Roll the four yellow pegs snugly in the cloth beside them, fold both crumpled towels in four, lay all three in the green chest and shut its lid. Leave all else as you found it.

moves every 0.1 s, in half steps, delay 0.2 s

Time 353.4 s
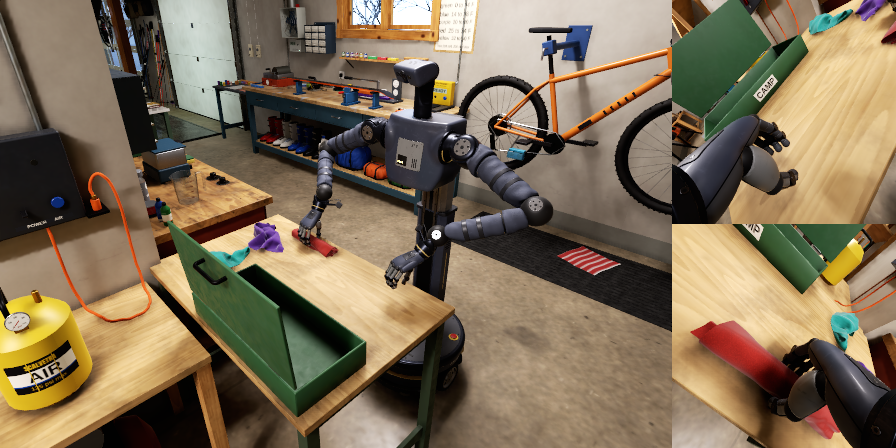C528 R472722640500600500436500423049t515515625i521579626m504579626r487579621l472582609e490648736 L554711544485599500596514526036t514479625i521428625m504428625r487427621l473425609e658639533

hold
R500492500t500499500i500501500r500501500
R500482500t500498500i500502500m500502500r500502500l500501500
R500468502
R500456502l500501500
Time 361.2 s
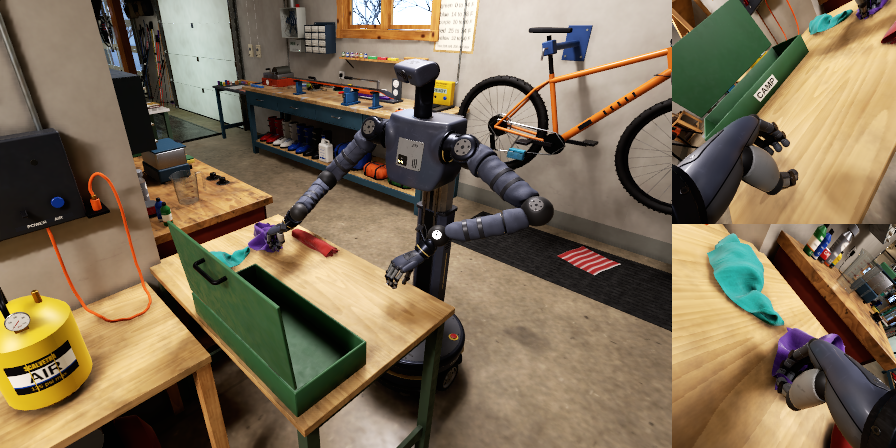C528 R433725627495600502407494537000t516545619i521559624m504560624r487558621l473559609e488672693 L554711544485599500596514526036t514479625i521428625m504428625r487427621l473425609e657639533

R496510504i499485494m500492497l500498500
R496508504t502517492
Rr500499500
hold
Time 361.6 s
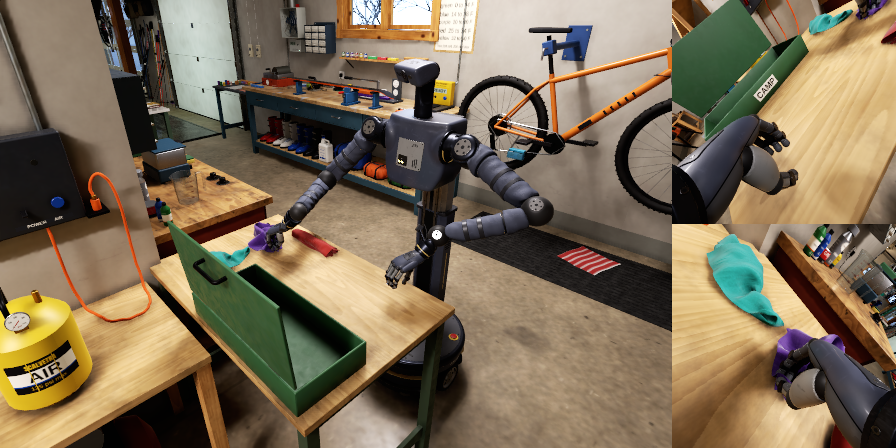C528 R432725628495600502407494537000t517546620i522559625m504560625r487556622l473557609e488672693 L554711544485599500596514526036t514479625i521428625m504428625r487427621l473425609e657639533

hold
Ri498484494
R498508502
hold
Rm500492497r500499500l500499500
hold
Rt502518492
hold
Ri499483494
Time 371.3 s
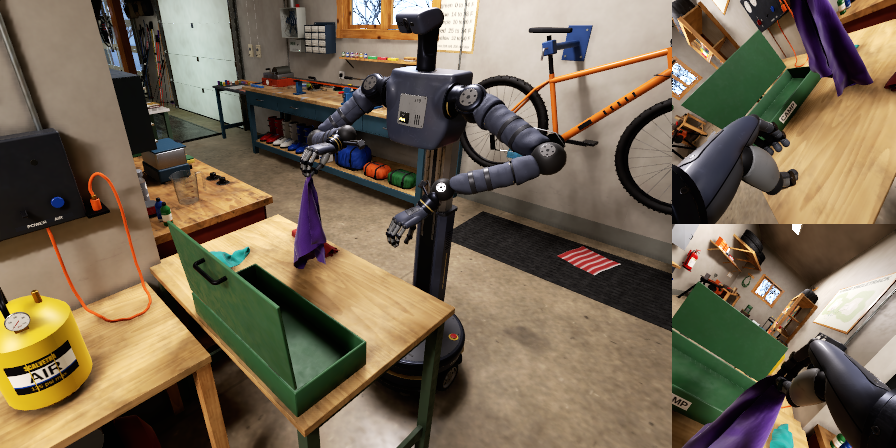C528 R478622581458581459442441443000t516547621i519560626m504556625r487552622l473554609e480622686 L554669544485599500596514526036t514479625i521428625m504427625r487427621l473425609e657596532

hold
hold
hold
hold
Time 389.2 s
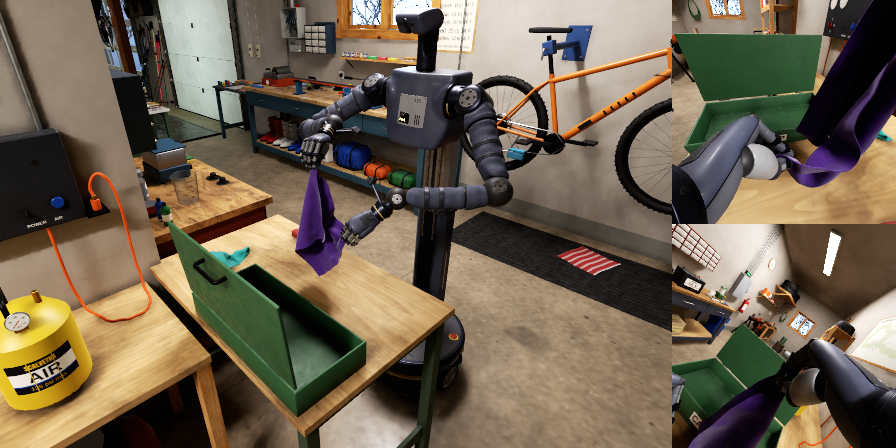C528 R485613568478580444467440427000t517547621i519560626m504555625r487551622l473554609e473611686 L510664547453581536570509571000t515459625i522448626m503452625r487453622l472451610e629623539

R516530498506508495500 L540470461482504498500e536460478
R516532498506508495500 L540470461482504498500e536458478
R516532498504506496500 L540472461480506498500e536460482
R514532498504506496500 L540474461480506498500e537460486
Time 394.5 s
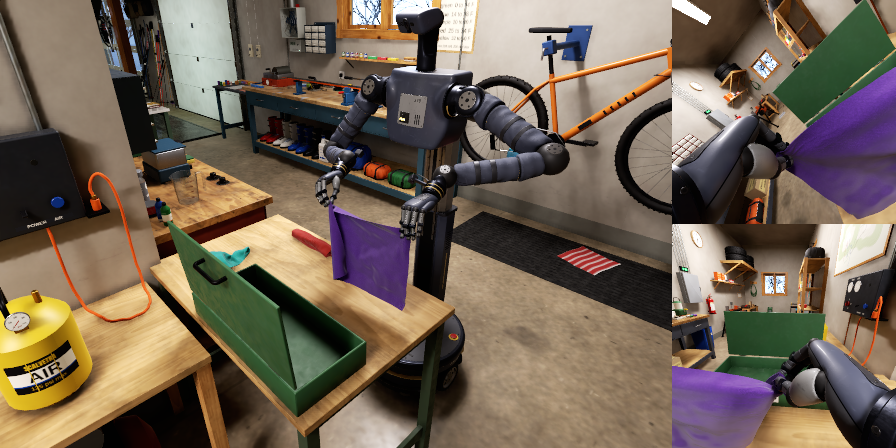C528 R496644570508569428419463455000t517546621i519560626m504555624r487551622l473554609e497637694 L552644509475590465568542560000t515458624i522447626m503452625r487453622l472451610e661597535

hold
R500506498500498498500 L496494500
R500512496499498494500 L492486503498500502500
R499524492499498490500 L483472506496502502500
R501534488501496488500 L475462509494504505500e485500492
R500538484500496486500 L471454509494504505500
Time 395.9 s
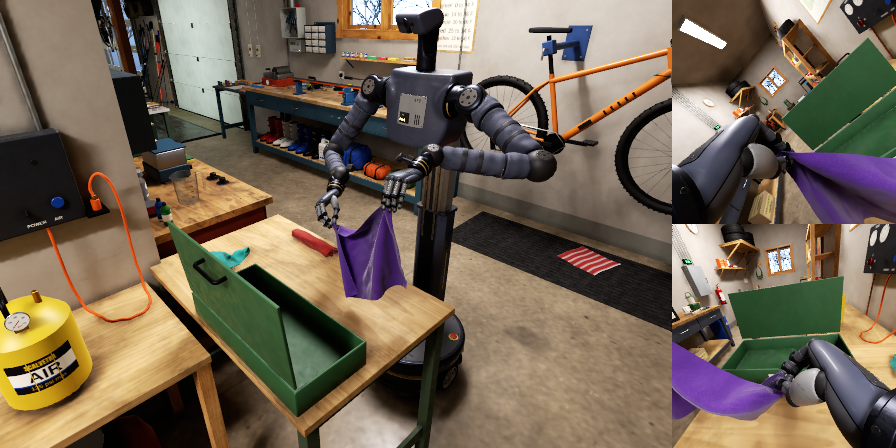C528 R498662561531565431416485449000t517546621i519560626m504555624r487551622l473554609e497638687 L537620514465583457566555552000t515458624i522447626m503452625r487453622l472451610e648602531

R513528470503498488500 L464452516495504507500
R517528468501498488500 L462454518495504507500
R519524468501498488500 L462456518492502505500e451504489
R520522466503498488500 L462456518492502505500
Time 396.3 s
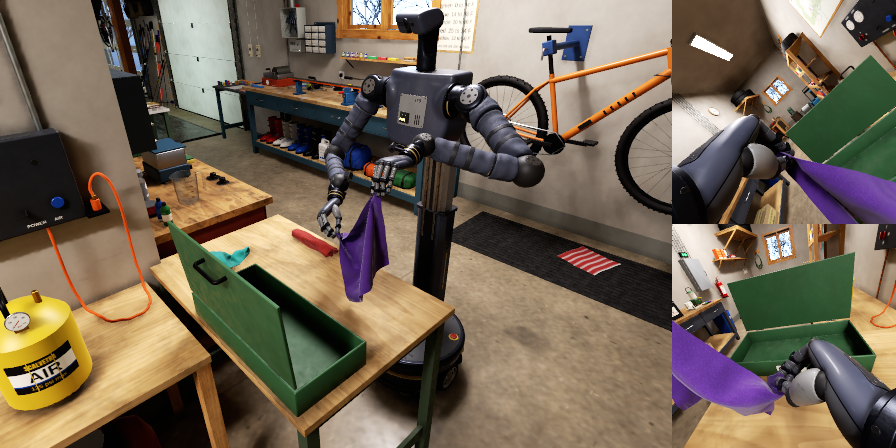C528 R502669554539562432415495447000t517546621i519560626m504555624r487551622l473554609e499639680 L527609518460579453565560546000t515458624i522447626m503452625r487453622l472451610e639605529

R522522463503498488500 L462454518495504507500
R522520465503498490500 L464458518495504507500
R521516470501500490500 L468464518494502505500
R514510478501500492500 L475474513496502504500
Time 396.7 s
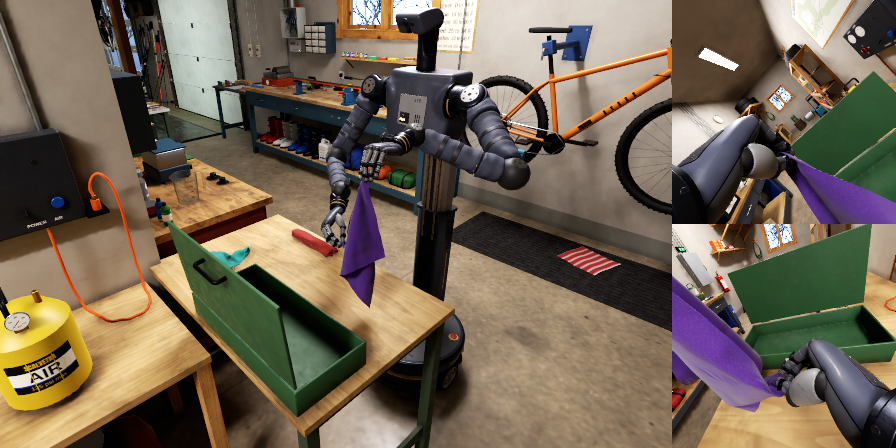C528 R507674546545560434416503446000t517546621i519560626m504555624r487551622l473554609e501639672 L519599522456575451563565542000t515458624i522447626m503452624r487453622l472451610e628606528

R509506487 L485482508
R503502494 L494492505
hold
hold
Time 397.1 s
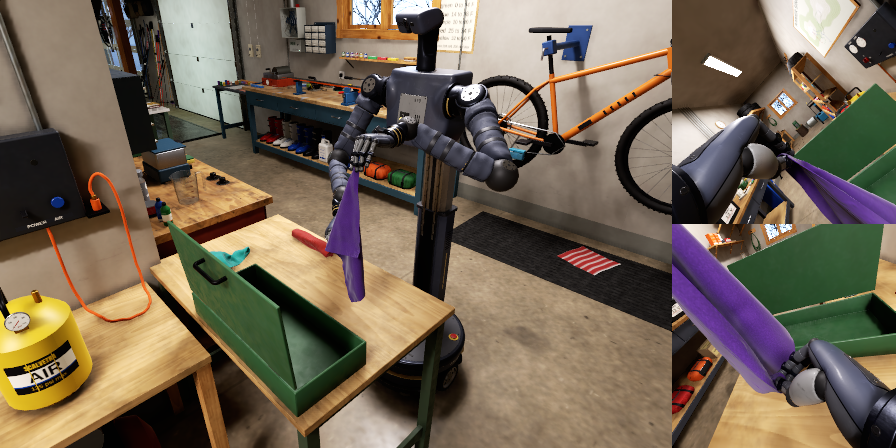C528 R509675542548558434416507445000t518546621i519560626m504554624r487551622l473554609e503639668 L515595523454573450563567541000t515458624i522447626m503452624r487453622l472451610e622606528

hold
hold
hold
hold
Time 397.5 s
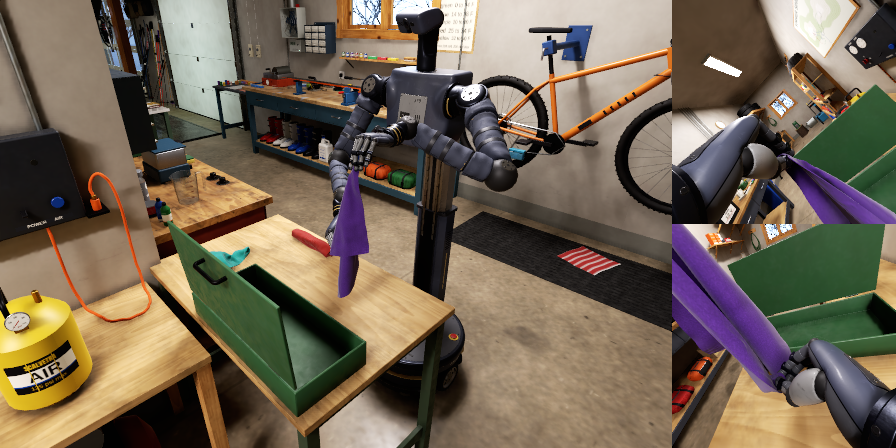C528 R509675542547558434416507446000t518546621i519560626m504554624r487551622l473554609e503639668 L515595524454573450562567540000t515458624i522447626m503452624r487453622l472451610e622606528

Rt500515492i501484494m500498498r500503500l499502500
Rt498496500i502498498m500509500r500508500l499508501
Rt497476503i502513500m500516501r500520501l499520501
Rt497470504i502517500m500520502r500522500l500522500
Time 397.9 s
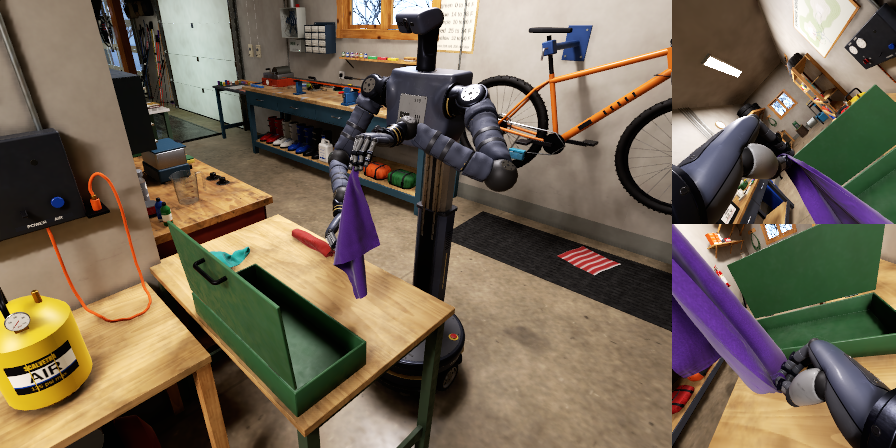C528 R509675542547558434416507446000t518546621i519560626m504556624r487554622l472556610e503639668 L515595524454573450562567540000t515458624i522447626m503452624r487453622l472451610e622606528

Rt498473502i501517500m500515501
Rt500487500m500509500r500509499l501509499
Rt500496500i500502500
hold
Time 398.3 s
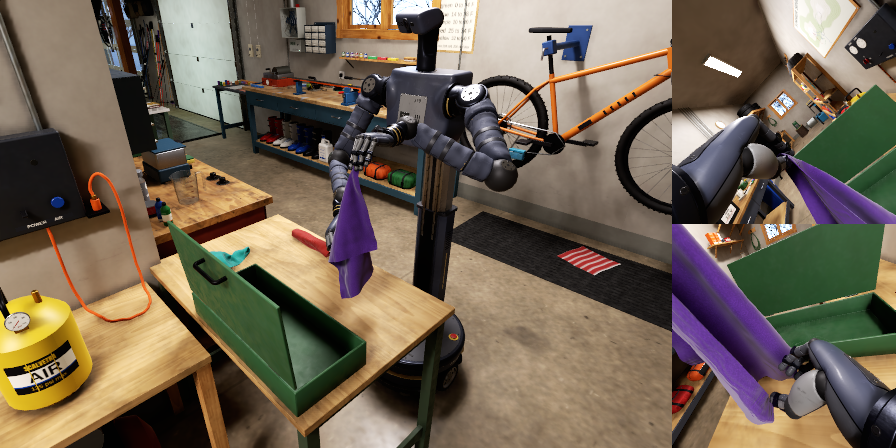C528 R509675542547559434416507446044t515517624i521577625m504576625r487575622l472577610e503639668 L515595524454573450562567540000t515458624i522447626m503452624r487453622l472451610e622606528

Rr500501500
hold
hold
hold
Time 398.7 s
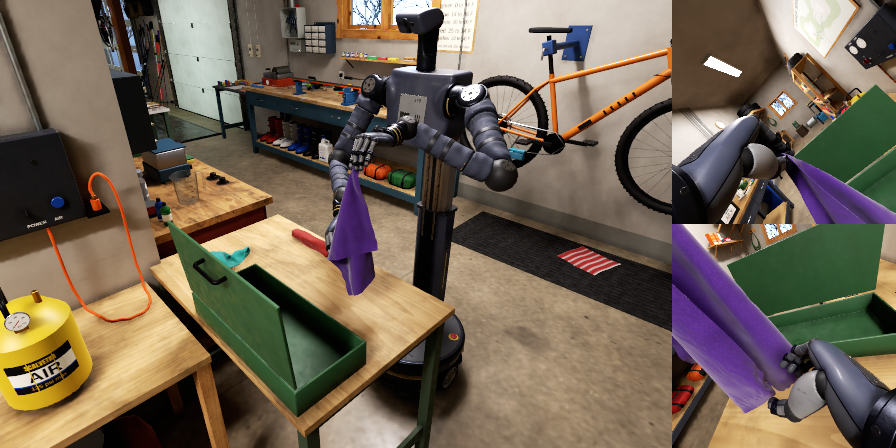C528 R509675542547559434416507446048t515515624i521578625m504578625r487578621l473580609e503639668 L515595524454573450562567541000t515458624i522447626m503452624r487453622l472451610e622606528

hold
hold
R498494504i500501500r500501500
R493488511t500499500i500502500m500502500r500502500l500502500e483492510
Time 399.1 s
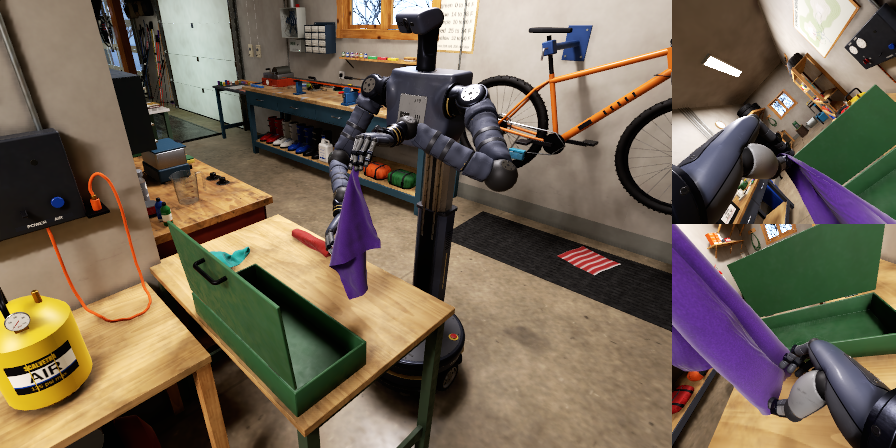C528 R509675542547558434416507446047t515515624i521578626m504578625r487578621l473580609e503639668 L515595524454573450562567541000t515458624i522447626m503452624r487453622l472451610e622606528

R486480520
R481472528t500497500i500503500m500503500r500503500l500503500
R476470535
R472474537m500502500r500502500l500502500
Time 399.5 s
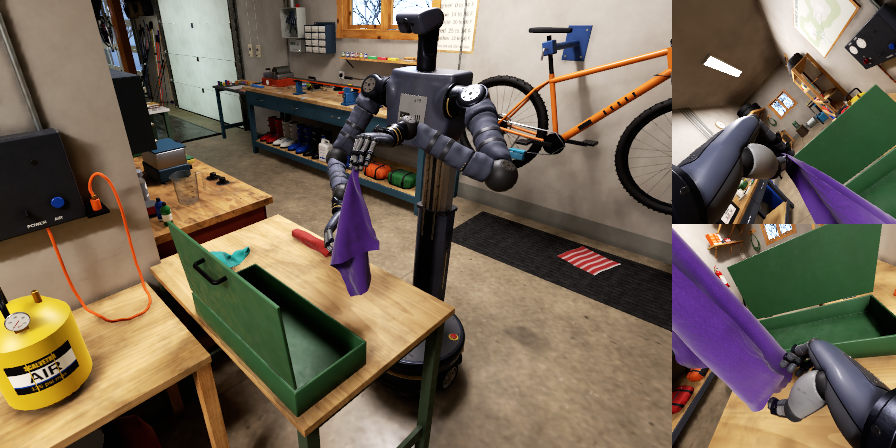C528 R507671546547559434416506446051t515514624i521580625m504580625r487580621l473583609e499637672 L515595523454573450562567541000t515458624i522447626m503452624r487453622l472451610e622606528

R470478538502498500500
R470480538504496502500t500499500i500501500r500501500
R468482540504494502500
R466486540504494502500t500499500m500501500r500501500
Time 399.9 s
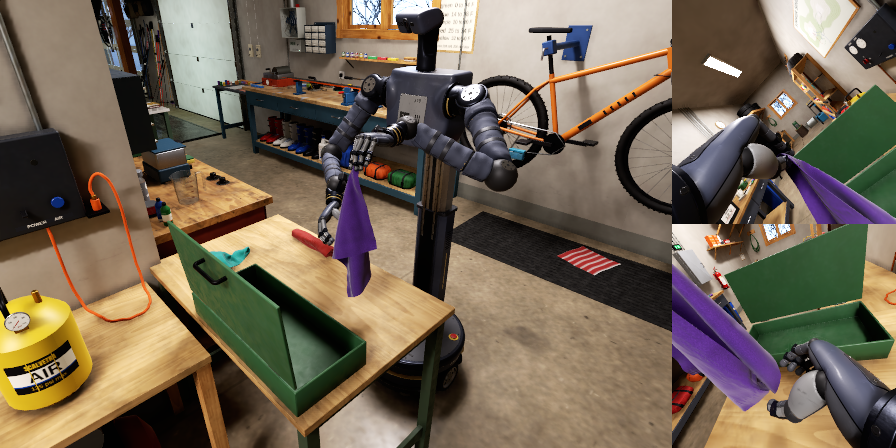C528 R500666554548560436417507445054t515512624i521581625m504582625r487582621l473585609e492633679 L515595524454573450562567540000t515458624i522447626m503452624r487453622l472451610e622606528

R462488542502494502500t500499500e458462537
R464488542502496504500t500499500i500501500l500501500e460460537
R464492540504496504500e467462534
R468494536504496502500 L500498500
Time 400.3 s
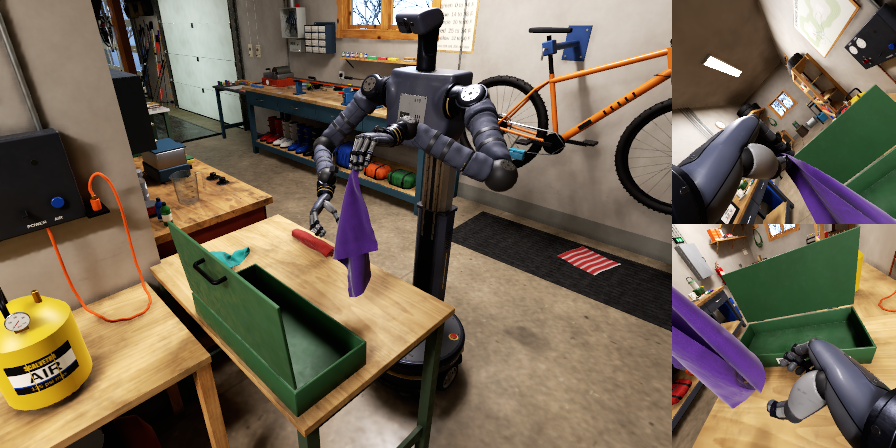C528 R492663563549562439419507442056t515511624i521582625m504583625r487583621l473585609e483626687 L515595524454573450562567541000t515458624i522447626m503452624r487453622l472451610e622606528

R477496527
R486500516502498500500
R495500507
hold
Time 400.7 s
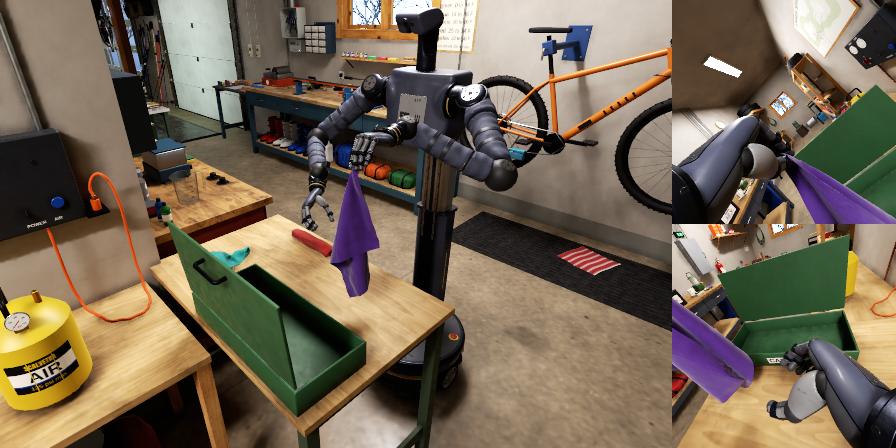C528 R487663569550564441420507441057t515511624i521583625m504583625r487583621l473586609e479620692 L515595524454573450562567540000t515458624i522447626m503452624r487453622l472451610e622606528

hold
hold
hold
hold
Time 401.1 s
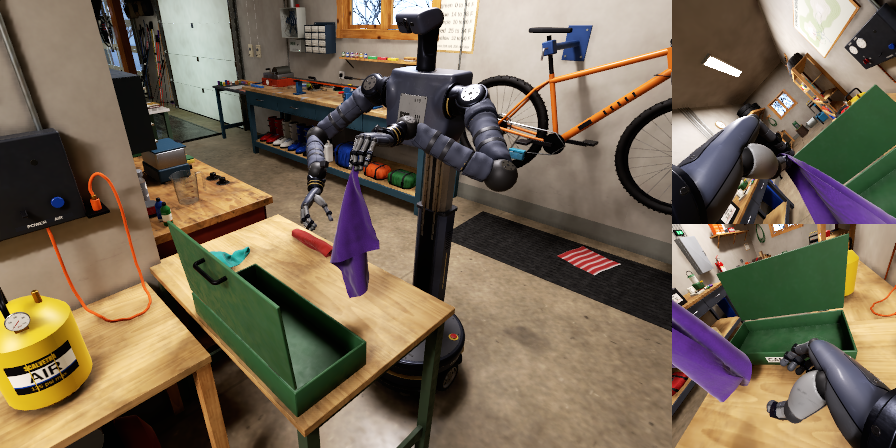C528 R487663570550564441420508440057t515511624i521583625m504583625r487583621l473586609e479620692 L515595523454573450562567541000t515458624i522447626m503452624r487453622l472451610e622606528

hold
hold
hold
hold
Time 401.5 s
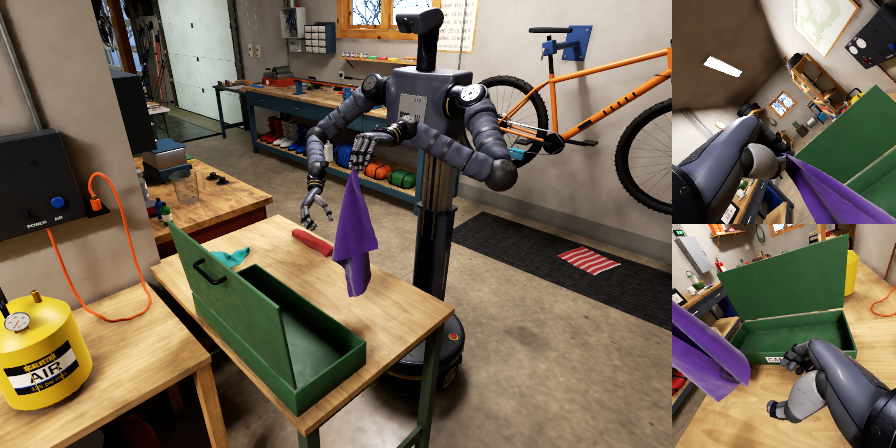C528 R487663570550564441420508440057t515511624i521583625m504583625r487583621l473586609e479620692 L515595524454573450562567540000t515458624i522447626m503452624r487453622l472451610e622606528

hold
hold
hold
hold
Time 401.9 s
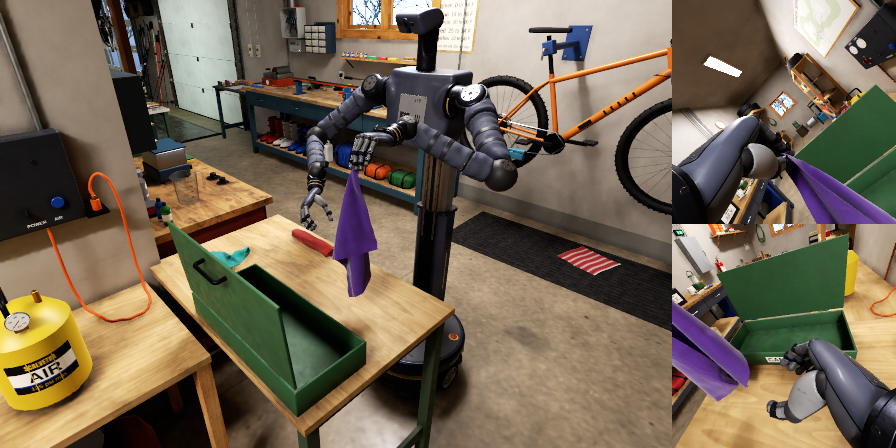C528 R487663570550564441420508440057t515511624i521583625m504583625r487583621l473586609e479620692 L515595524454573450562567540000t515458624i522447626m503452624r487453622l472451610e622606528

hold
hold
hold
hold
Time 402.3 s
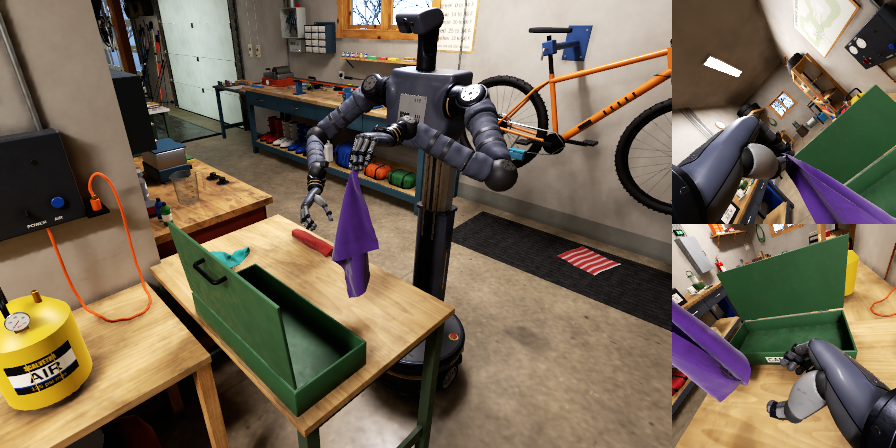C528 R487663570550564441420508440057t515511624i521583625m504583625r487583621l473586609e479620692 L515595523454573450562567541000t515458624i522447626m503452624r487453622l472451610e622606528

hold
hold
hold
hold
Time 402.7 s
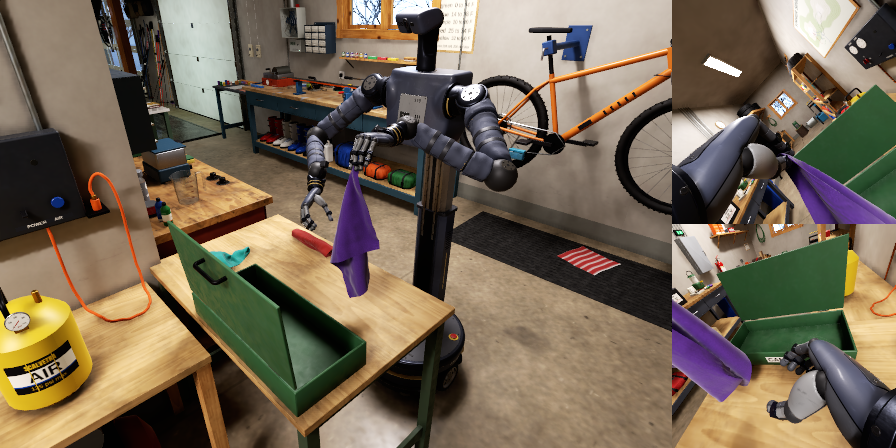C528 R487663570550564441420508440057t515511624i521583625m504583625r487583621l473586609e479620692 L515595523454573450562567541000t515458624i522447626m503452624r487453622l472451610e622606528

R500500498500498500500 L500500500500502500500
R500502496l500499500 L500500502500506500500
R499502492500496500500 L498500502500512498500
R501504490498496500500t500501500r500499500l500499500 L498500502500516498500
R500504486498494500500t500506500i500497500m500499500 L500498500500518500500
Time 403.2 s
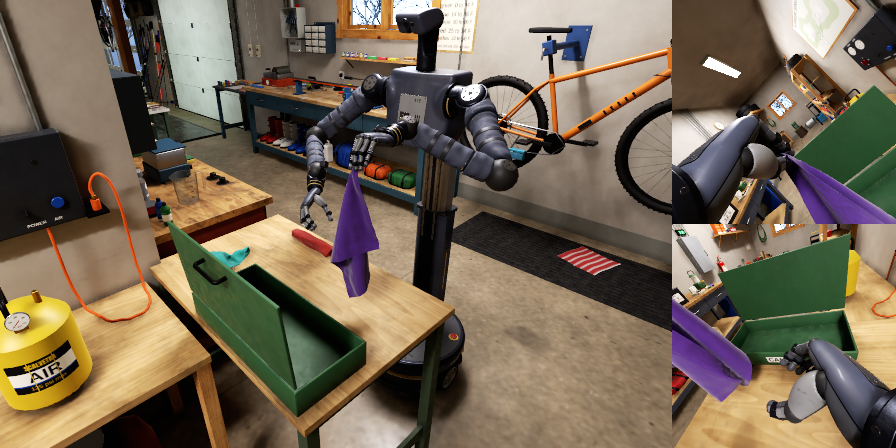C528 R487663569551564442421508439057t515511624i521583625m504583625r487583621l473585609e478619691 L515595524452574452565566537000t515458624i522448626m503452625r487453622l472451610e624605527

R500506486500494500500t500501500i499500500m501500500l500499500 L500500502500520500500
R498506484500494500500t500505500i500497500m500498500 L498500502500522500500
R500506484498492498500t500499500i500499500m500500501r500499500l500499500 L498500502500522498500
R500506486498492498500m500498500 L498498502500522498500
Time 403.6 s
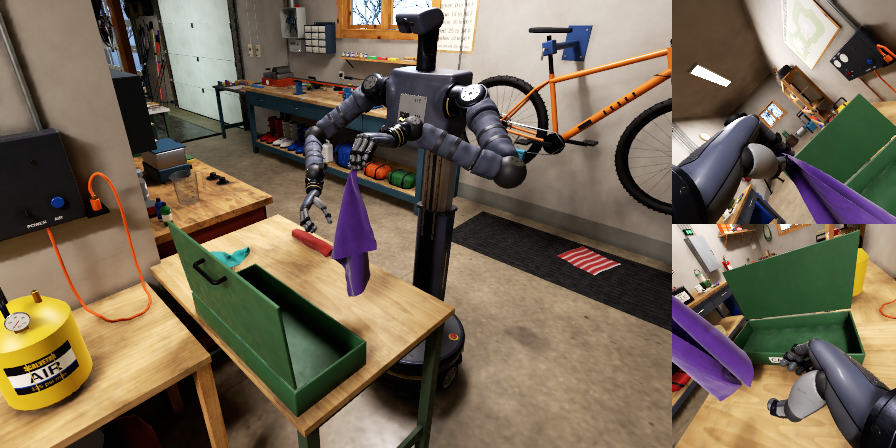C528 R487664566553564444424507436053t515514625i521581625m504582625r487582621l473584609e477618688 L514595525447574458569566529000t515458624i522448626m503452625r487453622l472451610e630602526

R498504486500494500500t500499500m500499500r500498500l500499500 L496498502500522500500
R500504486500494500500m500498500 L496500502500522500500
R500504486500494500500i500499500m500499500l500499500 L498500502500522498500
R500506486500494500500t500505500i500497500m500499500 L498500502502522498500
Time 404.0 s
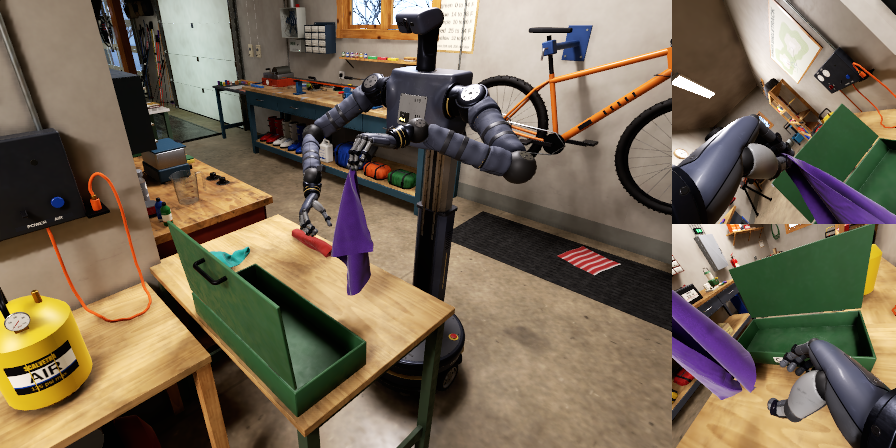C528 R487665562557563446428507431051t515514625i521580626m504580625r487580621l473582610e475615683 L513595525441574469574565516000t515457624i522448626m503452625r487453622l472451610e635598525

R500506484498492500500t500501500i500499500r500499500l499499500 L496500502502520500500
R500506484498492500500t500505500i500497500m500498500 L496500502500522500500
R498506486500494498500t500499500i500499500r500498500l500499500 L496500502500522498500
R500506486500494498500r500499500 L498500502500520498500
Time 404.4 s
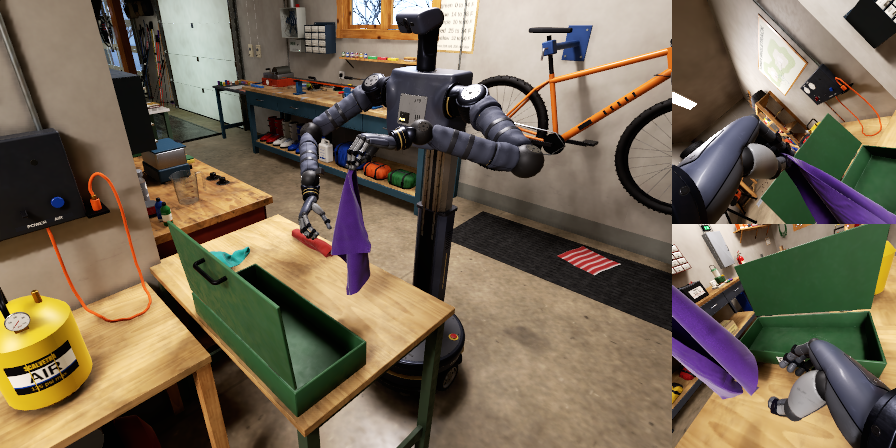C528 R487667560559562449431506428048t515516625i521578626m504580625r487580621l473581610e472610677 L513595526438575477576565506000t515457624i522448626m503452625r487453622l472451610e639593524

R499504488500494500500 L498498502500518500500
R499502492 L500498500500512500500
R498500496 L500498502500508500500
R500500498
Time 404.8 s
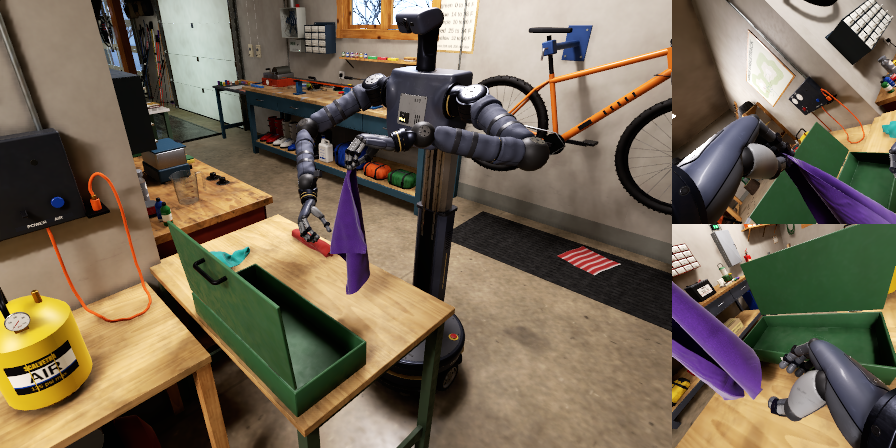C528 R487668557562562451434507425047t515516625i521577626m504578625r487579621l473581610e470604671 L512595527436575486576564494000t515457624i522448626m503452625r487453622l472451610e640587523

R500500500
hold
L500500500
hold
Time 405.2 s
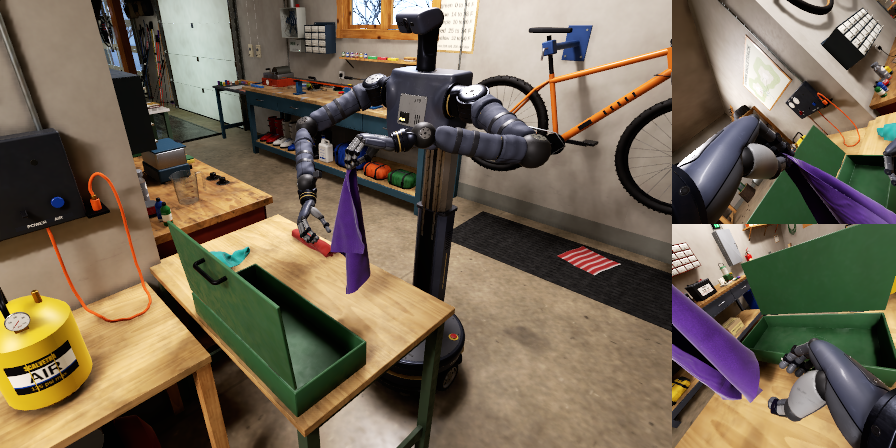C528 R487668556562562451434507425047t515516625i521577626m504578625r487579621l473581610e470604671 L512595527435575488576564493000t515457624i522448626m503452625r487453622l472451610e640587523

hold
hold
hold
hold
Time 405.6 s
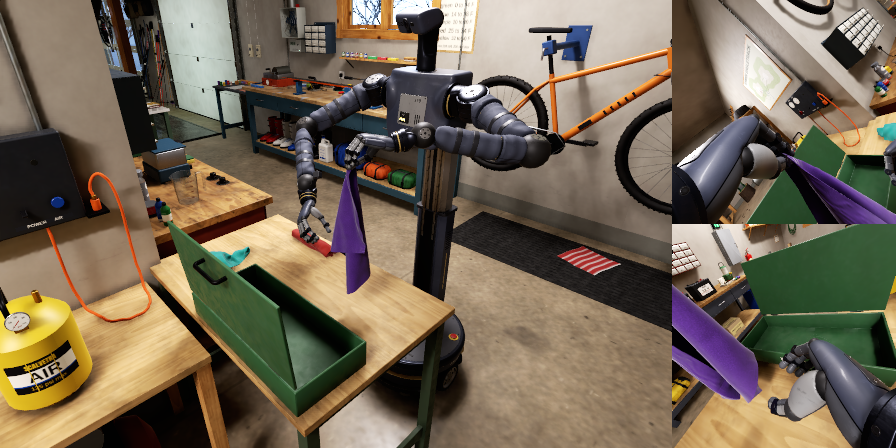C528 R487668556562562451434507425047t515516625i521577626m504578625r487579621l473581610e470604671 L512595527435575488576564493000t515457624i522448626m503452625r487453622l472451610e640587523

hold
hold
hold
hold
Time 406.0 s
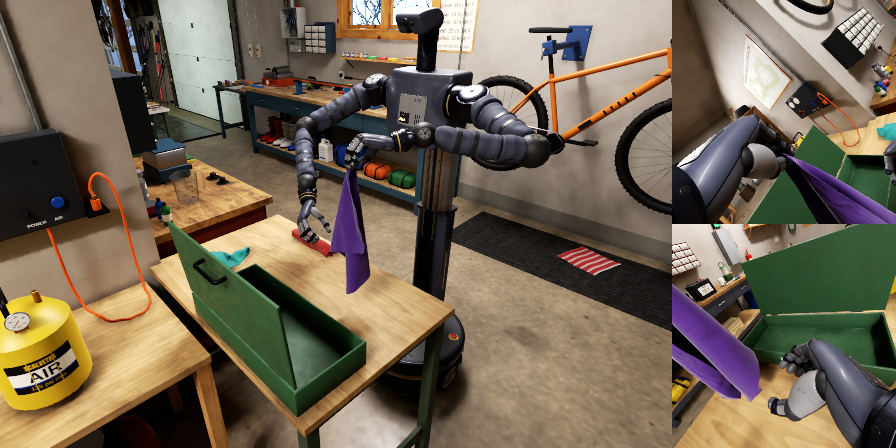C528 R487668556562562451434507425047t515516625i521577626m504578625r487579621l473581610e470604671 L512595527435575488576564493000t515457624i522448626m503452625r487453622l472451610e640587523

hold
hold
hold
hold
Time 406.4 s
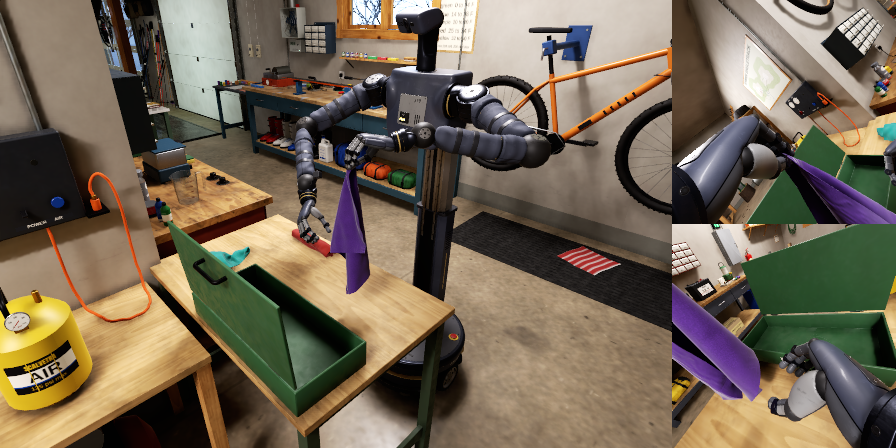C528 R487668556562562451434507425047t515516625i521577626m504578625r487579621l473581610e470604671 L512595527435575488576564493000t515457624i522448626m503452625r487453622l472451610e640587523

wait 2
Ri500501500
R504496500
R506494499t500498500i500502500m500502500r500501500l500501500
R512488501
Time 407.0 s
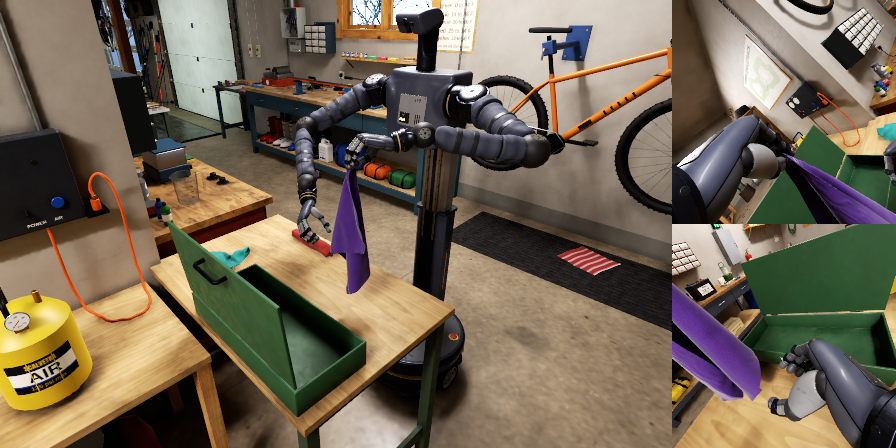C528 R488668556562562451434507425047t515516625i521578626m504578625r487579621l473581610e470605671 L512595527435575488576564493000t515457624i522448626m503452625r487453622l472451610e640587523

R514482500498502500500t500497500i500503500m500503500r500503500l500503500
R516478500498504500500l500502500
R516478500498506500500t500497500i500503500m500503500r500503500l500503500
R518476498498506498500m500502500
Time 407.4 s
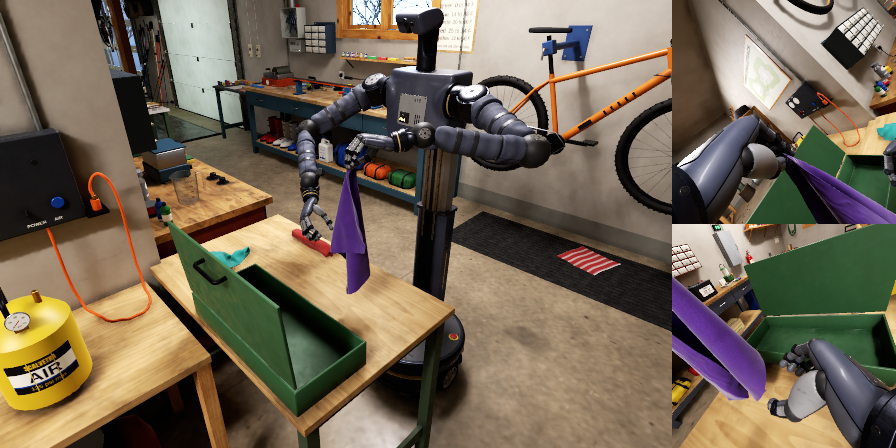C528 R491663556561561450433506426053t515513625i521581626m504581625r487581621l473584610e472610675 L512595527435575488576564493000t515457624i522448626m503452625r487453622l472451610e640587523

R520476498498504498500t500497500i500503500m500503500r500503500l500502500
R522476498498504500500
R520478500498504500500t500497500i500503500m500503500r500503500l500503500
R520476500498504500500
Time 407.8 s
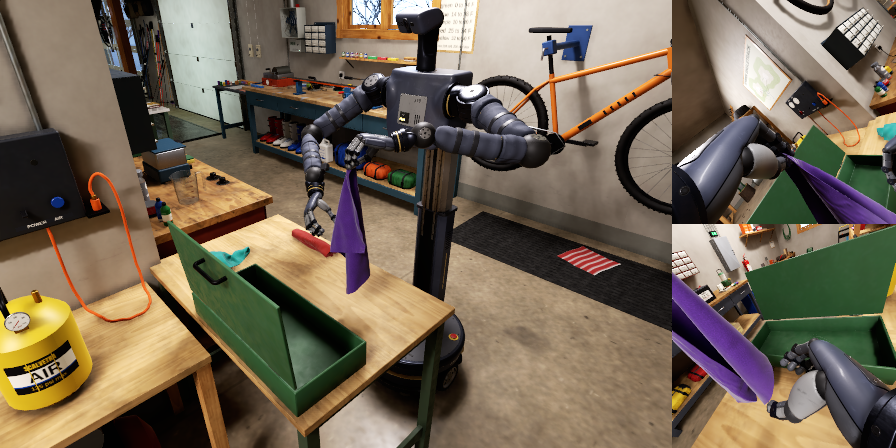C528 R495658556559561447430505429059t515510625i521584626m504584625r487584621l473586609e476615678 L512595527435575488576564493000t515457624i522448626m503452625r487453622l472451610e640587523

R520476498498504500500t501497500i500503500m500503500r500503500l500503499
R520478498500504498500
R520476498500504498500t500496500i500503500m500503500r500503500l500502499
R520476500498504500500t500497500
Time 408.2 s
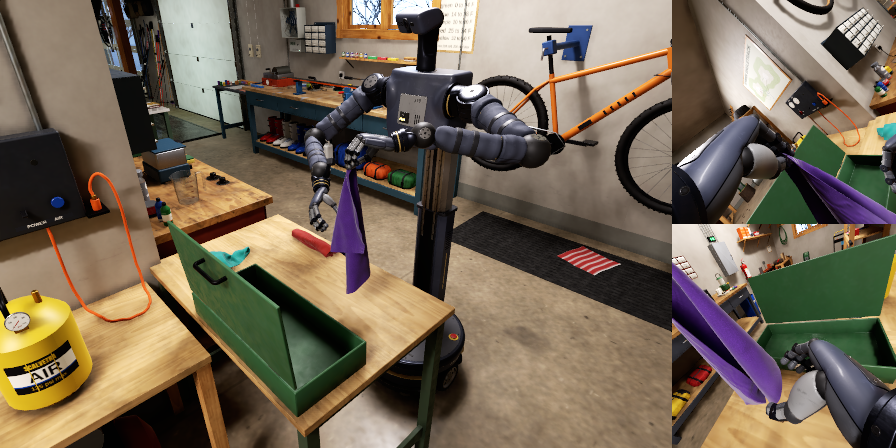C528 R498654555558560445428505431064t515507625i521587626m504587625r487587621l473588610e478619679 L512595527435575488576564493000t515457624i522448626m503452625r487453622l472451610e640587523

R520476500498504500500t500496500i500503500m500503500r500503500l499506498
R520478500498504500500t500498500
R520476498498504500500t500497500i500503500m500503500r500503500l499506498
R520476498
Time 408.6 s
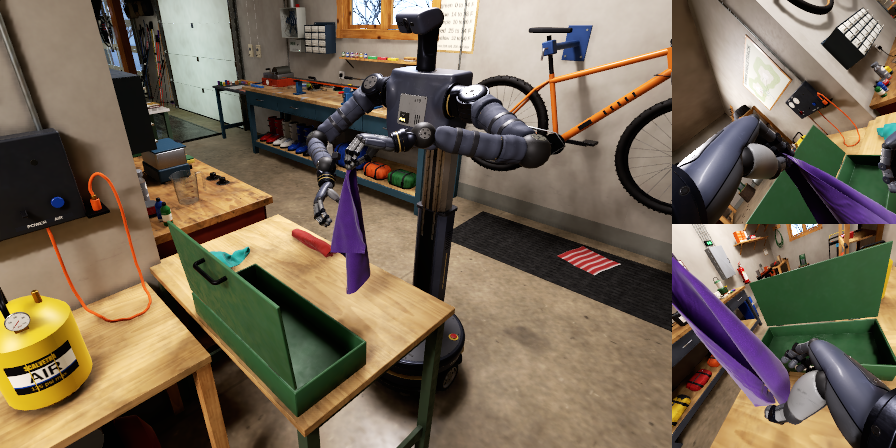C528 R503648555556559442426504433072t515503625i521590626m504590625r487590621l473591609e480622679 L512595527435575488576564493000t515457624i522448626m503452625r487453622l472451610e640587523

R520478498500504498500t500497500i500503500m500503500r500503500l499504498
R520476498498504498500
R520476500498504500500t500497500i500503500m500503500r500503500l500503499e505504493
R520476500498504500500
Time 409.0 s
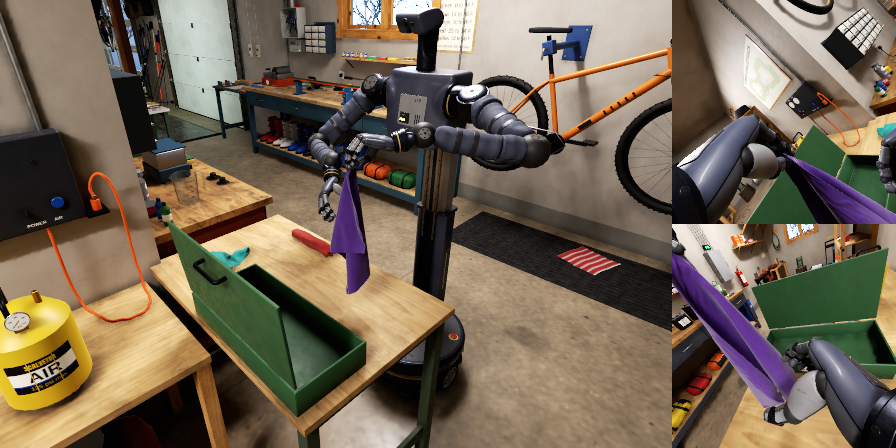C528 R507644554555558440424504435077t515501625i521593626m504593625r487593621l473593608e482624678 L512595527435575488576564493000t515457624i522448626m503452625r487453622l472451610e640587523

R520476500498504500500t500497500i500503500m500503500r500503500l499505498
R520478500500504500500
R520478498500504500500t500497500i500503500m500503500r500503500l500503499
R518478498498504498500
